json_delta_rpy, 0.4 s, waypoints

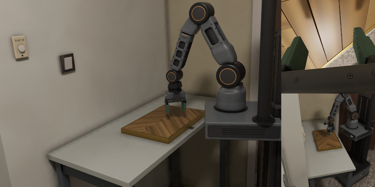R 334 -91 89, 1 0 -100, -93 -37 -1, 78. Base. Camera 172 1382 602, 22 -94 -27, -98 -21 -7

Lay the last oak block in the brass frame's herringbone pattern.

{"arm": {"position": {"x": -2.0, "y": -0.4, "z": 56.0}, "rotation": {"roll": 0.1, "pitch": 0.1, "yaw": 0.0}, "grip": 1.00}, "base": {"forward": -0.2, "left": 0.0, "turn_left": 0.0}}
